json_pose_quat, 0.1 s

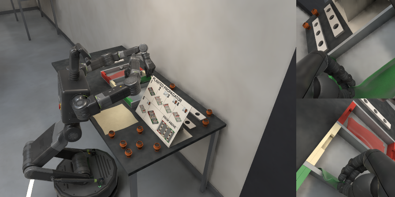R 468 176 121, 6 -13 -99, -19 97 -14, 0, tips 17 42 124, 23 58 124, 7 52 126, -10 43 56, -22 42 51. L 633 210 120, -2 8 -100, -20 98 9, 0, tips 15 -35 125, 24 -48 125, 7 -48 126, -10 -43 56, -22 -42 51. Base. Camera 0 -1419 1157, 29 75 -59, 93 -36 1
{"right": {"position": [0.468, 0.176, 0.121], "rotation": [0.024, -0.097, 0.993, -0.068], "gripper": 0.000, "thumb": [0.017, 0.042, 0.124], "index": [0.023, 0.058, 0.124], "middle": [0.007, 0.052, 0.126], "ring": [-0.010, 0.043, 0.056], "little": [-0.022, 0.042, 0.051]}, "left": {"position": [0.633, 0.210, 0.120], "rotation": [0.007, 0.103, -0.994, -0.042], "gripper": 0.000, "thumb": [0.015, -0.035, 0.125], "index": [0.024, -0.048, 0.125], "middle": [0.007, -0.048, 0.126], "ring": [-0.010, -0.043, 0.056], "little": [-0.022, -0.042, 0.051]}, "base": [0.000, 0.000, 0.000]}

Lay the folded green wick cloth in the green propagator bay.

{"right": {"position": [0.470, 0.166, 0.113], "rotation": [0.031, -0.097, 0.991, -0.082], "thumb": [0.016, 0.052, 0.121], "index": [0.023, 0.057, 0.124], "middle": [0.006, 0.045, 0.123], "ring": [-0.011, 0.042, 0.056], "little": [-0.021, 0.042, 0.051]}, "left": {"position": [0.635, 0.200, 0.113], "rotation": [0.003, 0.103, -0.993, -0.050], "thumb": [0.016, -0.049, 0.121], "index": [0.022, -0.042, 0.123], "middle": [0.006, -0.042, 0.123], "ring": [-0.011, -0.043, 0.056]}}
